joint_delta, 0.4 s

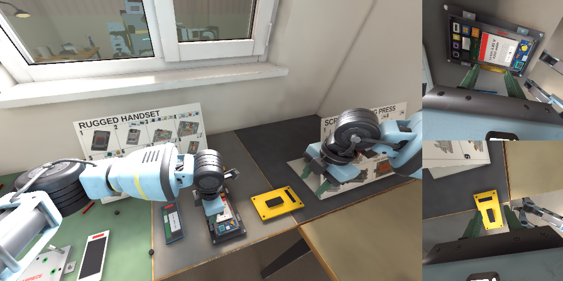R joints 122 67 -100 118 -89 85 -53, 434 -325 136, 0 0 -100, -97 -25 0, 48. L joints 98 13 -88 103 74 -91 15, 407 -10 49, 0 0 -100, -97 -26 0, 55. Torso joints 421. Base. Head -3 41. Camera 191 -4 536, 75 -4 -66, -5 -100 0

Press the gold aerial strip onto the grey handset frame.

L491498493493489508496490 B500500500
